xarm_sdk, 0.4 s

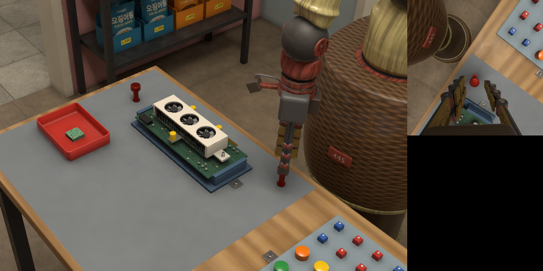R 364 -35 79, 1 0 -100, 85 53 0, 42. Camera 1139 458 885, -56 -52 -64, -70 71 3
arm.set_servo_cartesian([364.3, -35.4, 78.7, 179.7, 0.1, 122.2])
arm.set_gripper_position(269)

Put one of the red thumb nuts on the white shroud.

arm.set_servo_cartesian([364.2, -37.2, 62.2, 179.8, 0.1, 122.2])
